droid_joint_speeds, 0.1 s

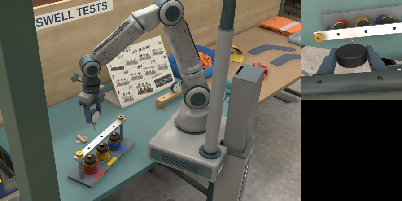R joints -31 15 15 112 -5 53 52, 370 304 1105, 0 -1 -100, -4 -100 1, 55. Torso joints 602. Base. Camera -413 1325 1967, 39 -76 -53, -88 -47 2

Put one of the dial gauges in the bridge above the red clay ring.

[-0.14, 0.27, -0.01, 0.01, -0.18, -0.31, 0.14, 0.60, 0.000, 0.000, 0.000, 0.00]
